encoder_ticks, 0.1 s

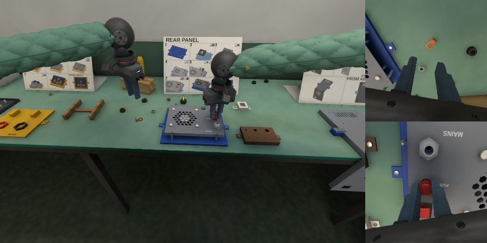R joints 111 41 -111 121 -80 76 60, 641 -104 68, 0 0 -100, -28 96 0, 18. L joints 99 54 -87 119 99 -96 -149, 660 225 149, 0 0 -100, 57 82 0, 30. Torso joints 482. Base. Head 3 41. Camera 146 6 469, 75 4 -66, 5 -100 0
3311,2510,786,3423,1137,2912,2728,18,3172,2666,1053,3406,3171,960,351,30,482,0,0,2048,2082,2515

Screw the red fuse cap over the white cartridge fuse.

3327,2505,766,3423,1144,2898,3021,0,3172,2666,1053,3405,3171,960,351,30,481,0,0,2048,2083,2515
